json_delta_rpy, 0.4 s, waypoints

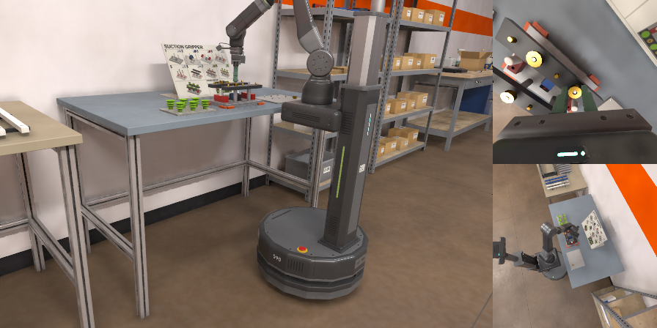R 451 155 965, 0 0 -100, 72 -69 0, 25. Base. Camera -880 1415 1153, 66 -68 -33, -70 -71 5

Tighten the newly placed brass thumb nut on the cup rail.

{"arm": {"position": {"x": 0.3, "y": -0.2, "z": -0.5}, "rotation": {"roll": -0.1, "pitch": 0.0, "yaw": -2.8}, "grip": 0.36}, "base": {"forward": -0.1, "left": 0.0, "turn_left": 0.0}}
